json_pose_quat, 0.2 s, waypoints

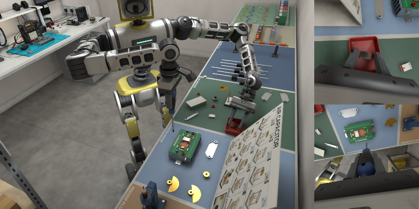R 432 -17 274, 0 0 -100, 71 -71 0, 33. L 427 312 30, 29 -57 -77, -89 -45 0, 43. Base. Camera 1045 -276 772, -76 25 -60, 37 93 -7
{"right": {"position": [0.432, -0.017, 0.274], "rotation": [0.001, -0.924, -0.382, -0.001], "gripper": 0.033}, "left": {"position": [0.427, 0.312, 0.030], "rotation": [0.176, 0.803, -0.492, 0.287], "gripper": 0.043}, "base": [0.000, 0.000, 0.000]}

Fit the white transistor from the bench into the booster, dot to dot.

{"right": {"position": [0.432, -0.017, 0.275], "gripper": 0.023}, "left": {"position": [0.421, 0.317, 0.054], "rotation": [0.159, 0.790, -0.522, 0.280]}}
